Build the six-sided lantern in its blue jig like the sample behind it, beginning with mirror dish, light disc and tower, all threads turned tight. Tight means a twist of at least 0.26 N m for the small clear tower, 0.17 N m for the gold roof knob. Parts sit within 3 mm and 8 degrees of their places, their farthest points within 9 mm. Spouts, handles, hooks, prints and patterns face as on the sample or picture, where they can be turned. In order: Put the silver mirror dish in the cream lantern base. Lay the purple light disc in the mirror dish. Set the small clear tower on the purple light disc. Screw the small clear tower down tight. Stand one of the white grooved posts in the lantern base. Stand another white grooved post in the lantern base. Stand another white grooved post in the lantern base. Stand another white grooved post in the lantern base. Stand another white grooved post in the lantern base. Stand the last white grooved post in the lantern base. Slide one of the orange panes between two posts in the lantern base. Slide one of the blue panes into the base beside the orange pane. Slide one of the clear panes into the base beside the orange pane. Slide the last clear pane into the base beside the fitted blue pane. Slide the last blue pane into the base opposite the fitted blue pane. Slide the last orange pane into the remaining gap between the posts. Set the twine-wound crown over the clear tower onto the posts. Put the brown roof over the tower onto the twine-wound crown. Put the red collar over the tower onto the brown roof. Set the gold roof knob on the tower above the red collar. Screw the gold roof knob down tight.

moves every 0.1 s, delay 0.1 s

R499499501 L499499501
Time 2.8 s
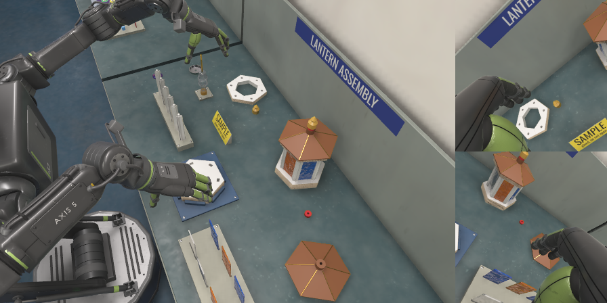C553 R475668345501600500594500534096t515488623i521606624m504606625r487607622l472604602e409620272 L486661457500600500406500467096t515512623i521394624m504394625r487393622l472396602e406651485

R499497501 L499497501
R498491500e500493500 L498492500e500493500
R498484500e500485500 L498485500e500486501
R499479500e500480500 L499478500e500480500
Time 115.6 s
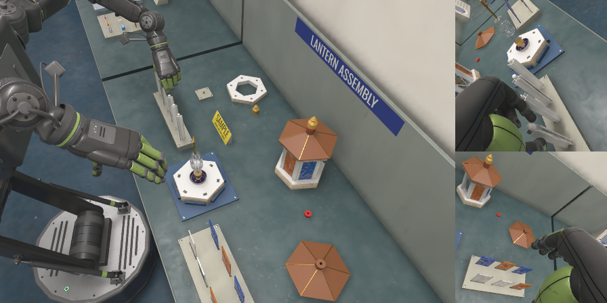C553 R456634339500600500599500511096t515488623i521606624m504606625r487607622l472604602e375585284 L447709474501600497460503592010t515471624i515435625m506456574r490460566l478461560e375643531

Lt500496500i500504500
Lt500496500i500504500
Lt500496500i500504500
Lt500496500i500504500
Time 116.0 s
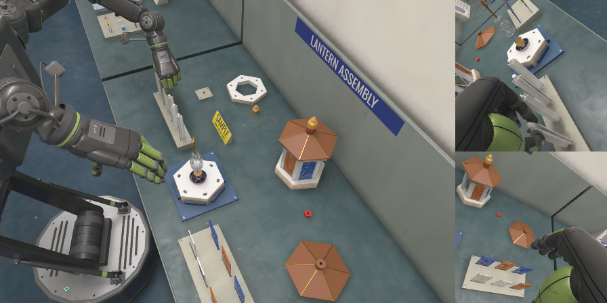C553 R456634339500600500599500511096t515488623i521606624m504606625r487607622l472604602e375585284 L447709474501600497460503592003t515466624i516440625m506456574r490460566l478461560e375643531

Lt500496500
Lt501496499i501504499
Lt501491497i502509497m500500497r500500497l501499498
Lt501487495i502513495
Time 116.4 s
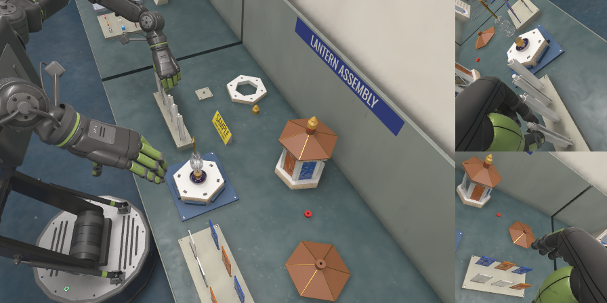C553 R456634339500600500599500511096t515488623i521606624m504606625r487607622l472604602e375585284 L447709474501600497460503592000t515464625i516442626m506456574r490460566l478461560e375643531

Lm500500497r500500497l501500497
L499494500t501486495i502514495m500500497r500500497l500500498
L499485500t501489497i502510497m500500497r500500497l500500498
L499475499t501492498i501508498m500500497r500500497l500500498
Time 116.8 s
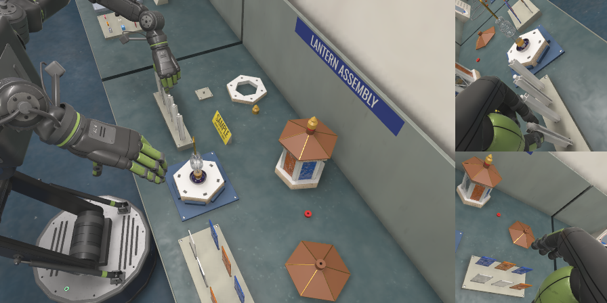C553 R456634339500600500599500511096t515488623i521606624m504606625r487607622l472604602e375585284 L447708474501600497460503592000t515463624i516443625m506456570r490460562l479460556e375643531

L499469499m500500497r500500497l501499498
L499461500m500500497l500499498
L499452500t502490496i502510496m500500497r500499498l500499498
L499446499t501491497i501508497m500500497l500500498
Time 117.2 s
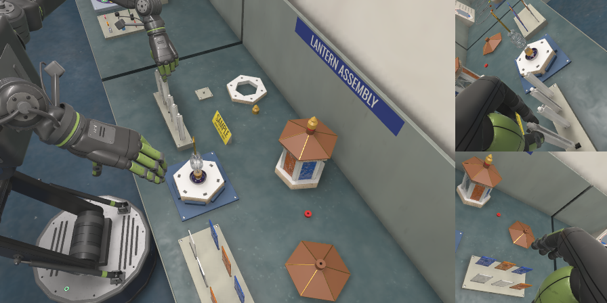C553 R456634339500600500599500511096t515488623i521606624m504606625r487607622l472604602e375585284 L447693474501600497460503592000t515464624i516443626m506456566r490460559l479459553e373640532

L499445499m500500497r499499498l500499498
Re500500500 L500446498500501500500m500499498r499499499e506485499
L502445496
L508453487r500498499
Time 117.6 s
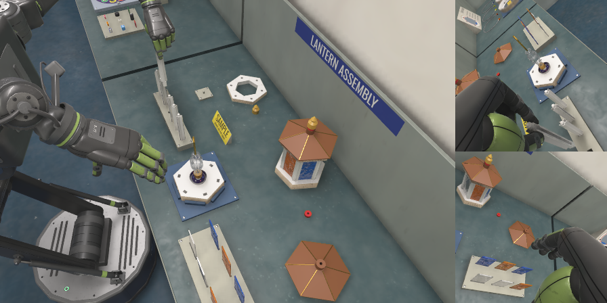C553 R456634339500600500599500511096t515488623i521606624m504606625r487607622l472604602e375585284 L447669474501600498461503592000t515464624i516443625m507455563r490459557l478458551e374634532

L517467473
L525485463t502492498
L529502458
L529513456500501500500e540500479
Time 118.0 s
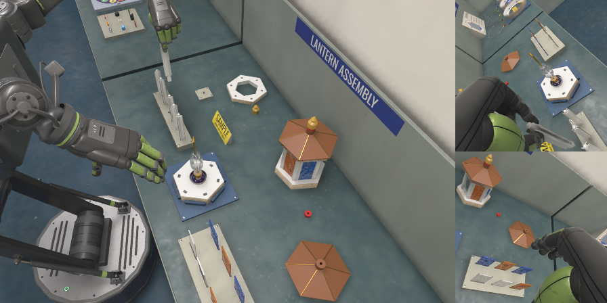C553 R456634339500600500599500511096t515488623i521606624m504606625r487607622l472604602e375585284 L456658462501600498461502592000t515464624i516443625m507455563r490457556l478458551e387630527

L528516458t502489497i502510497e536499478
L528516458t502487496i502511496
L528516458t502486495i502513495
L528517458t502485494i502516494
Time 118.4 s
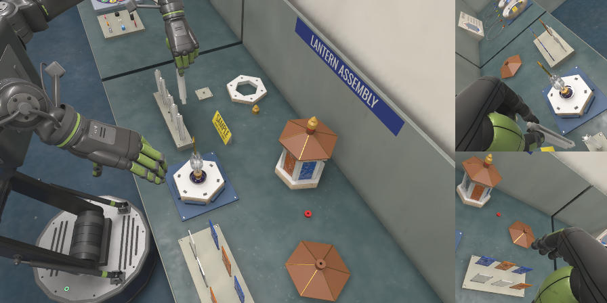C553 R456634339500600500599500511096t515488623i521606624m504606625r487607622l472604602e375585284 L469665442500600498462502592000t515463624i516443625m507455563r490457556l478458551e404630517

L529518458t502483493i503517493
L529518458t502482493i503518493e531505463
L528516459e529505461
L528516459e527506458
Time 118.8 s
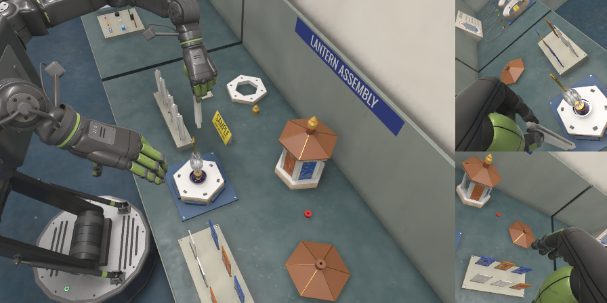C553 R456634339500600500599500511096t515488623i521606624m504606625r487607622l472604602e374585284 L481673423500600498462502592000t515463624i516443625m507455563r490457556l478458551e418633501

L528517458500501499500e525506453
L526517458
L522517456
L509515456
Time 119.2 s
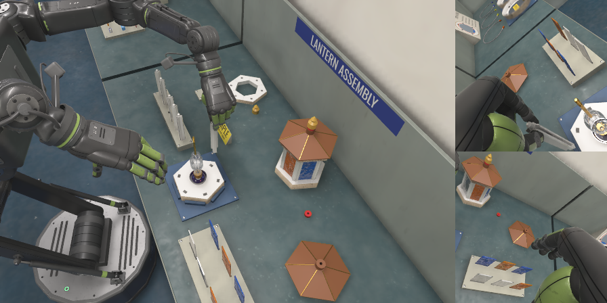C553 R456634339500600500599500511096t515488623i521606624m504606625r487607622l472604602e374586284 L493680404500600498463502593000t515463624i516443625m507455563r490457556l478458551e429635481

L490513457
L477516464e501504490
L471524473t503485495i503515494e501508496
L476529484499501500500t502491497i502510496e499512500
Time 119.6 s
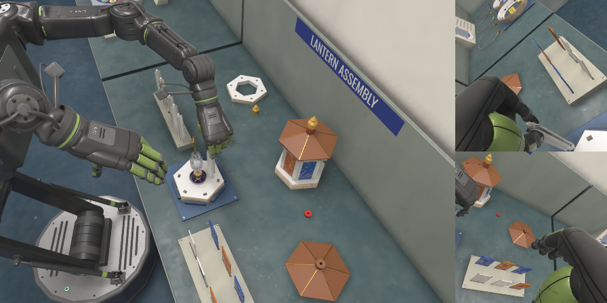C553 R456634339500600500599500511096t515488623i521606624m504606625r487607622l472604602e374585284 L488688386500600498463502593000t515463624i516443625m507455563r490457556l478458551e432638468

L488528494t501493498i501508497
L497518499t501492498
L499508500
hold
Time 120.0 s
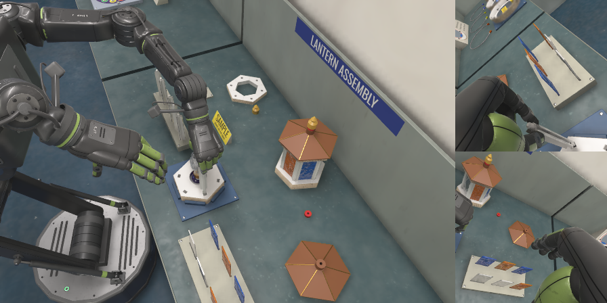C553 R456634339500600500599500511096t515488623i521606624m504606625r487607622l472604602e374585284 L484698383500600497463502593000t515464624i516443625m507455563r490457556l478458551e431643468

hold
hold
hold
hold
L499498503
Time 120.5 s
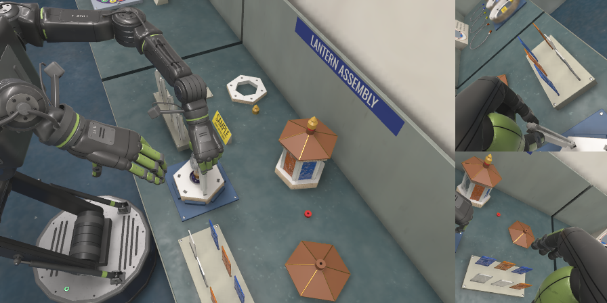C553 R456634339500600500599500511096t515488623i521606624m504606625r487607622l472604602e374585284 L483698383500600497463502593000t515464624i516443625m507455563r490457556l478458551e431643468

hold
hold
hold
L499501501500495500500
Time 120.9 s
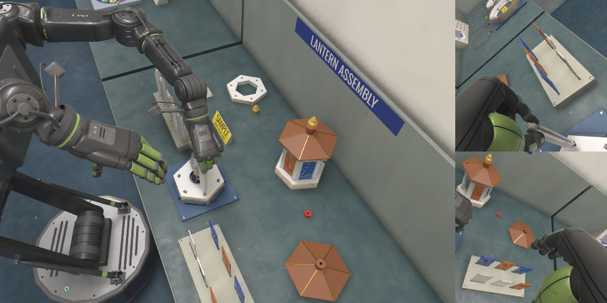C553 R456634339500600500599500511096t515488623i521606624m504606625r487607622l472604602e374585284 L484698383500600497463502593000t515464624i516443625m507455563r490457556l478458551e431643468

L499504501499491500500
L499505502499493500500
L499504502500496500500
L499504501
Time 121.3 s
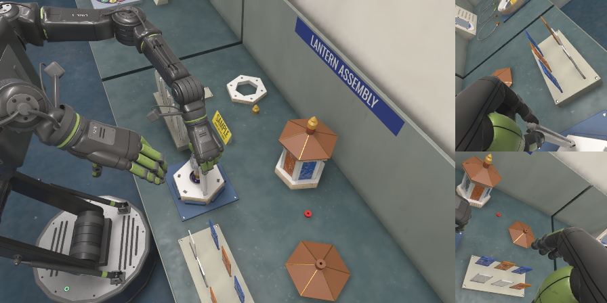C553 R456634339500600500599500511096t515488623i521606624m504606625r487607622l472604602e374585284 L484700384500600497455503589000t515464624i516443625m507455563r490457556l478458551e431643469

L499504500
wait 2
Lt501490497
Lt502488496i502510496
Lt503484494i503515494
L498501502t504474488i505525488m500501501r500500501l500500501
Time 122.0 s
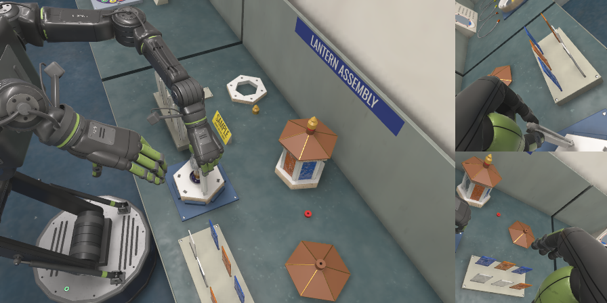C553 R456634339500600500599500511096t515488623i521606624m504606625r487607622l472604602e374585284 L484702383500600497454503589000t515463624i516443625m507455563r490457556l478458551e431644469

L498502502t503475489
L498505502t502480492i503521491m500500499r500500499l500500499
L498509502t503476490i505525489m500499499r500500499
L498512502t504472487i504529485
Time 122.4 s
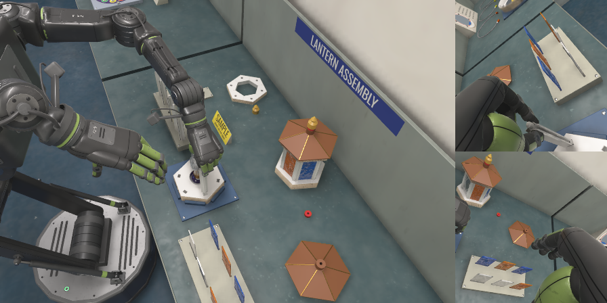C553 R456634339500600500599500511096t515488623i521606624m504606625r487607622l472604602e374585284 L483703384500600497454503589000t515462624i518443625m507455563r490457557l478458552e431645469

L498514502t504468484i504532482
L499513501t505465481i507535479
L499511501t506462478i508538476
L498510502
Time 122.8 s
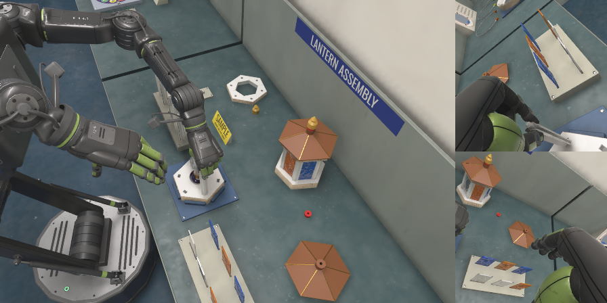C553 R456634339500600500599500511096t515488623i521606624m504606625r487607622l472604602e375585284 L483706384500600496454503589000t515462624i516443625m507455562r490457556l478458550e431647469

hold
hold
L498505503t505471486i506530484
L498501503t502490496i502511496
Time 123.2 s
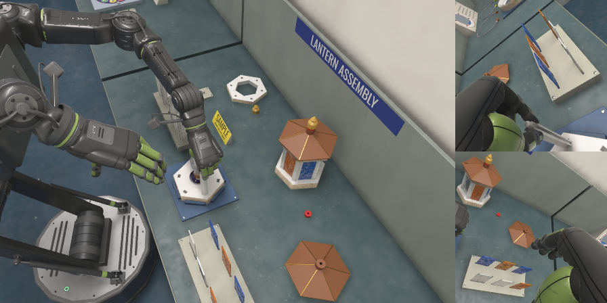C553 R455634339501600500599500511096t515488623i521606624m504606625r487607622l472604602e375585284 L484706383501600496454504589000t515461623i516443625m507455563r490457556l478458550e431647469

L498500502t500501500i500499500
L498499502t500503500i500497500
L498492502t500504500i499496500
L500483502t500511500i499491499m500502503r500502504l501501503e501488501
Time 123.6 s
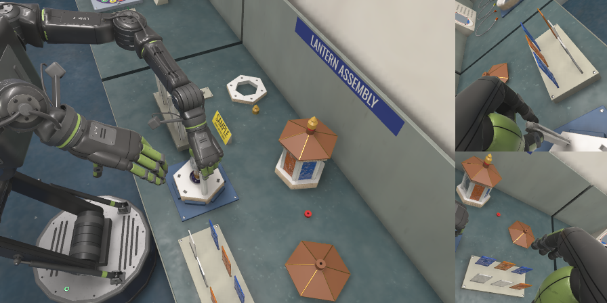C553 R456634339500600500599500511096t515488623i521606624m504606625r487607622l472604602e375585284 L483706384500600497454503589001t515463624i516440625m507455563r490457556l478458550e431647469

L504476505i499491500m500501504r500501504l500501503
L509476510t500506501i499496500m500500506r500502507l501502506
L521484521500501500500m500500506l500501503
L529492533m500499504r500500504l501502503
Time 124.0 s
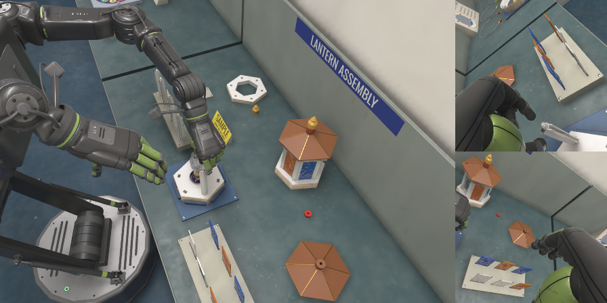C553 R456634339500600500599500511096t515488623i521606624m504606625r487607622l472604602e374585284 L486698386500600497454503589015t515473624i515431625m507456567r490459560l478460554e431642470

L518498544i500501500m500500502r500500502l501501503
L501499550500501499500m499500502r500500502
L486498550e485500544
L476497548500501500500m500500502r500500501l500499501e481495547
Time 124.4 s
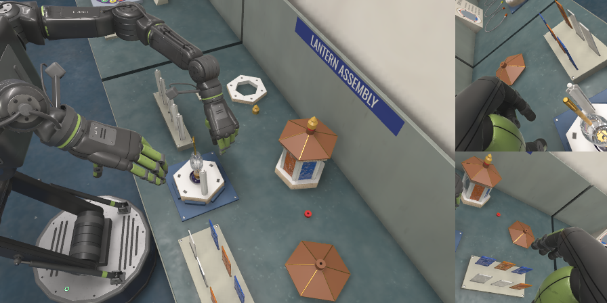C553 R456634339500600500599500511096t515488623i521606624m504606625r487607622l472604602e375585284 L494697403500600497455503589014t515473625i515432625m507456571r490460565l479462558e429644478

L471498546m500500502
L469499545
L470498544500501500500
L470499544m500500501
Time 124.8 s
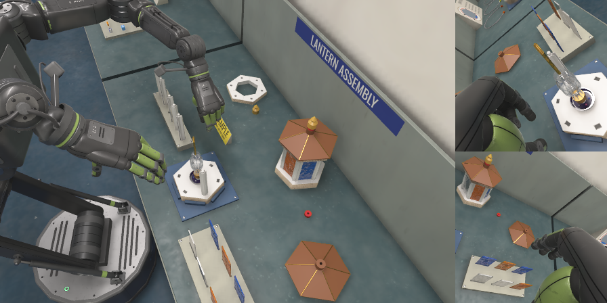C553 R455634339500600500599500511096t515488623i521606624m504606625r487607622l472604602e374586284 L483696424501600497456503590014t515473625i515432625m506456573r490460566l479461559e419643500

L470499544e468498534
L470499545500501501500e465496532
L470499545e462497530
L470499544
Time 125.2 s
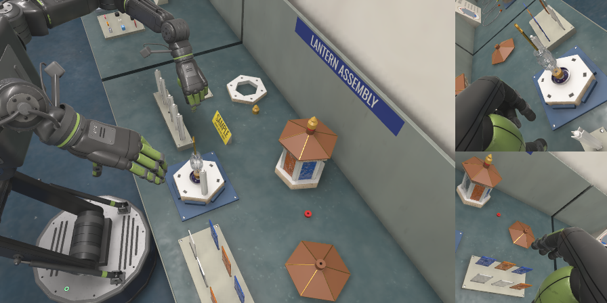C553 R456634339500600500599500511096t515488623i521606624m504606625r487607622l472604602e374585284 L470696444501600497457503590014t515473625i515432625m506456574r490460566l479461559e404642516

L470499544
L470498544500501500500
L470499544
L471499544500501500500
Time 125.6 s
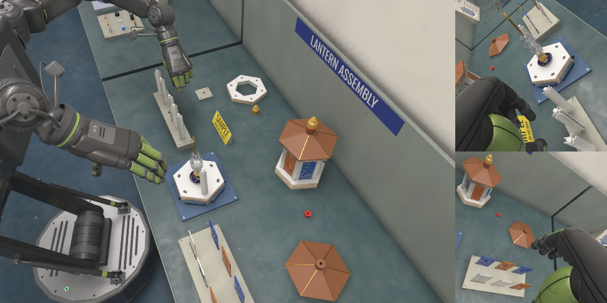C553 R456634339500600500599500511096t515488623i521606624m504606625r487607622l472604602e375585284 L458696464501600497458503591014t515473625i515432625m506456574r490460566l479461559e386642528

L470499544
L470499544501501501500
L471501543
L473505540500501500500
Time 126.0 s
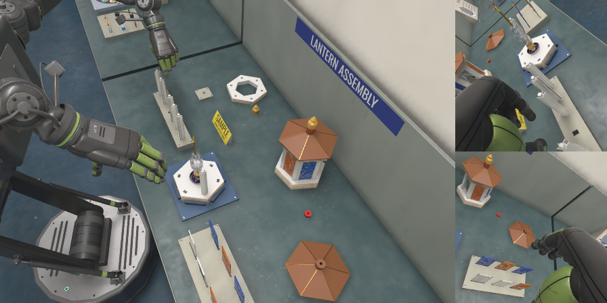C553 R456634339500600500599500511096t515488623i521606624m504606625r487607622l472604602e375585284 L445695484501600497459503591014t515473625i515432625m506456574r490460566l479461559e367639533

L481510527
L491514513
L497510504
hold
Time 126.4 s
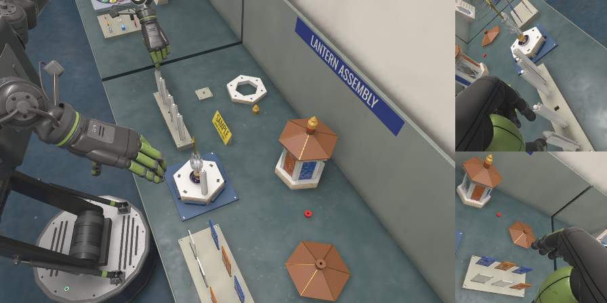C553 R455633339500600500599500511096t515488623i521606624m504606625r487607622l472604602e375585284 L437700497502600497460503591014t515473625i515432625m506456574r490460566l479461559e358638534

hold
hold
hold
hold
L500499498
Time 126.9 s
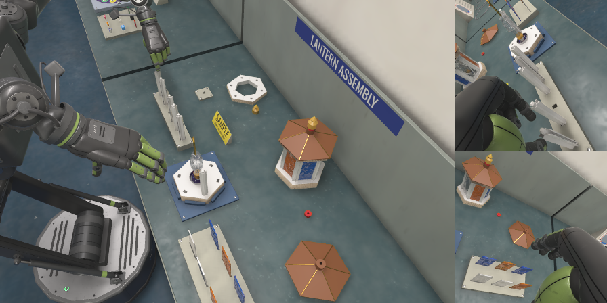C553 R455634339500600500599500511096t515488623i521606624m504606625r487607622l472604602e375585284 L437701497501600497460503591014t515473625i515432625m506456574r490460566l479461559e358638534

L500499497
hold
hold
hold
L499505499
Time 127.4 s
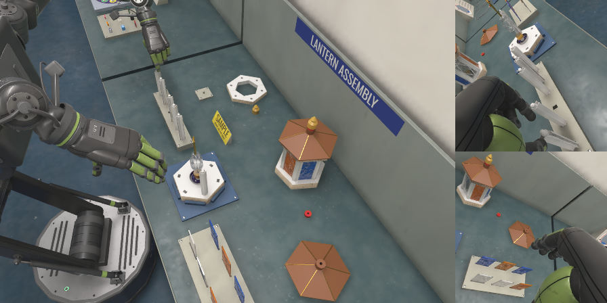C553 R456634339500600500599500511096t515488623i521606624m504606625r487607622l472604602e375585284 L437701496501600497460503591014t515473625i515432625m506456574r490460566l479461559e358638534

L499511499
L500513500
L500513500
L499512499
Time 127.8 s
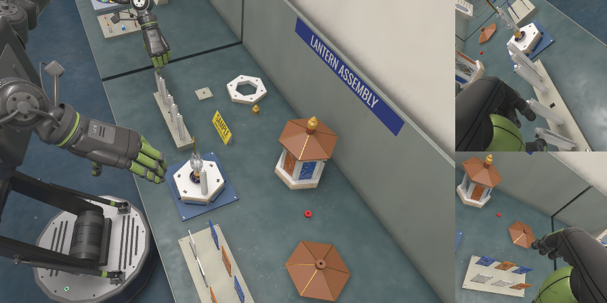C553 R455634339500600500599500511096t515488623i521606624m504606625r487607622l472604602e375585284 L437705496501600497460503591014t515473625i515432625m506456574r490460566l479461559e359639534

L499510499
L499505499
hold
L499499500
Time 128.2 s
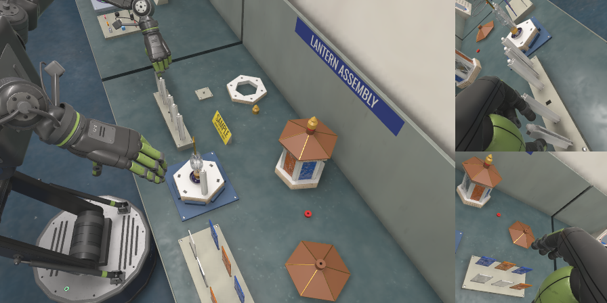C553 R456634339500600500599500511096t515488623i521606624m504606625r487607622l472604602e375585284 L437709496501600497460503591014t515473625i515432625m506456574r490460566l479461559e360640534

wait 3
Lt500494500i500505500
hold
Lt500495500i500505500
Lt500495500i500505500
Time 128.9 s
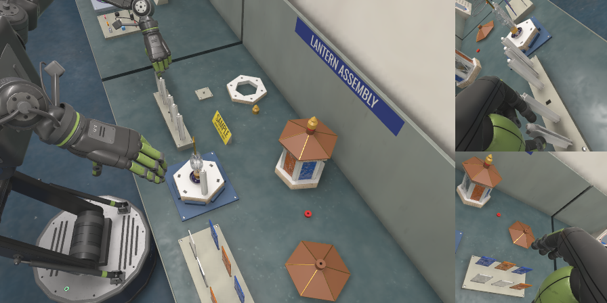C553 R456634339500600500599500511096t515488623i521606624m504606625r487607622l472604602e375585284 L437709496501600497460503591008t515469625i515436625m506456574r490460566l479461559e360640534

Lt500495500i500505500
Lt500495500i501505500
Lt500495500i501505500
Lt501496498i501504498
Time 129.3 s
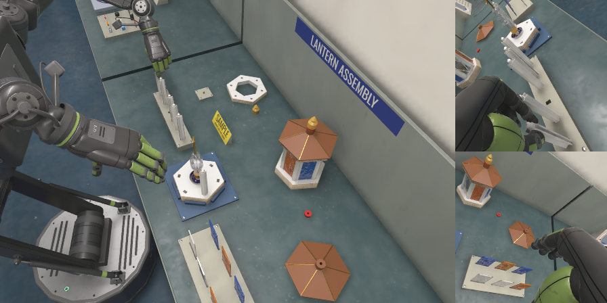C553 R456634339500600500599500511096t515488623i521606624m504606625r487607622l472604602e375585284 L437709496501600497460503591001t515464625i516441626m506456574r490460566l479461559e360640534

Lt501489496i501511496m500500498r500500498l500500498
Lt502482493i503517493m500500497r500500497
L499494499t502482493i503517493m500500497l501500497
L499485499t502482493i503517493m500500497r500500497
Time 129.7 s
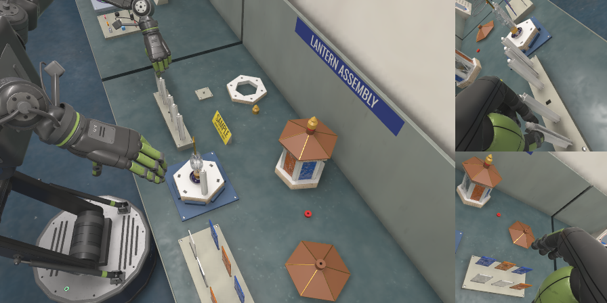C553 R456634339500600500599500511096t515488623i521606624m504606625r487607622l472604602e375585284 L437709496501600497460503591000t515463624i516443625m506456573r490460564l479461558e360640534

L504479499500499500500m500500497r500500497l501499498
L512477497500497500500m500500497r500500497l500500498
L525480495500494500500m500500497r500500497l500500498e518499499
L540486493500491500500e532502496
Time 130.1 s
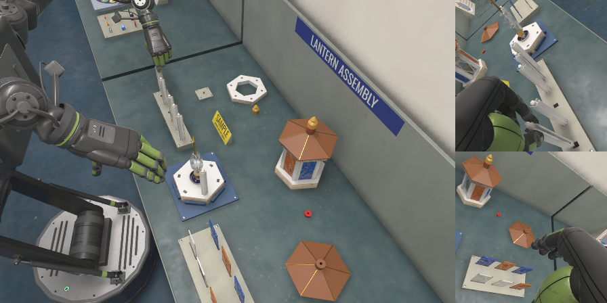C553 R455634339500600500599500511096t515488623i521606624m504606625r487607622l472604602e375585284 L440702496501600497458503591000t515462624i516443625m506456569r490460561l479460555e360639534

L551491491500489500500m500500497r500499497l500499498e541505493
L553494490500489500500e543505490
L552494488501489499500m500500497l500499498
L550494484501489499500m500500497r499499499
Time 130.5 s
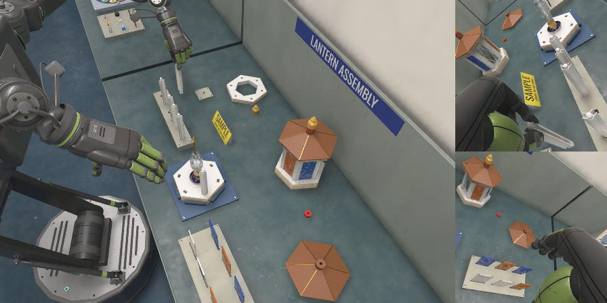C553 R456634339500600500599500511096t515488623i521606624m504606625r487607622l472604602e375585284 L460698492501600497445503583000t515462624i516443625m506456566r491459558l479459553e376640531

L544494475500488499500
L537493464500487499500
L527492455501488499500m500499500r500499499l500499499e528493485
L516492449501489499500e524491486
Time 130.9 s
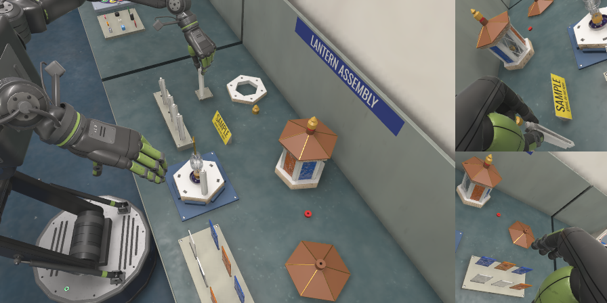C553 R456634339500600500599500511096t515488623i521606624m504606625r487607622l472604602e375585284 L480696481501600497430503572000t515462624i516443625m507456563r490458557l478459551e393641524

L510492446500489500500e523492485
L507493446499489500500e524491483
L506493446500489499500
L506493446500489499500
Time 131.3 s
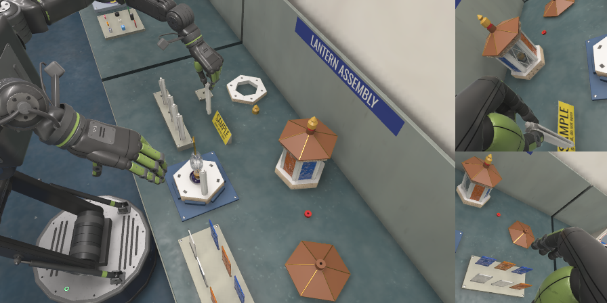C553 R456634339500600500599500511096t515488623i521606624m504606625r487607622l472604602e374585284 L486693458502600498420502560000t515462624i516443625m507455563r490458556l478458551e404637517

L506493446500489500500
L507493446499489500500
L507493447499489500500e530495463
L506493447500489500500e528494460
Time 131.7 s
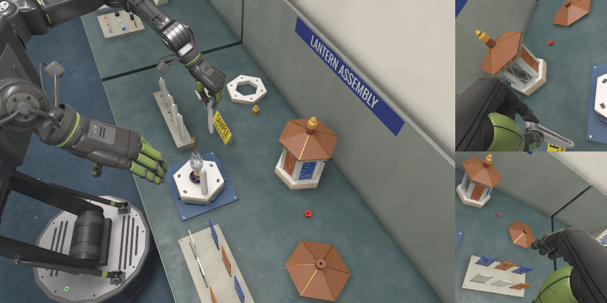C553 R456634339500600500599500511096t515488623i521606624m504606625r487607622l472604602e375585284 L488690434502600498411503546000t515462624i516443625m507455563r490458556l478458551e416635504

L506493447500489499500e526494456
L506495447500489499500
L506502450500488500500
L506514455499487500500
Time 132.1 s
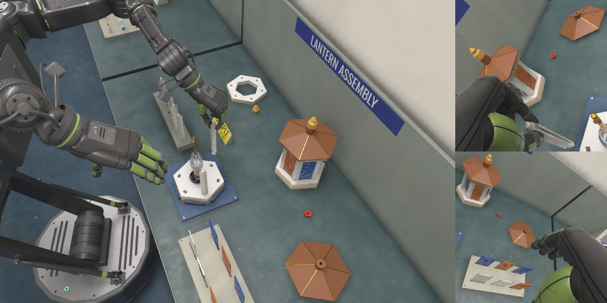C553 R456634339500600500599500511096t515488623i521606624m504606625r487607622l472604602e374585284 L491688410502600499405503531000t515462624i516443625m507455563r490458556l478458551e427633485

L503522467499489500500
L500523485500493499500
L499517498500497499500
hold
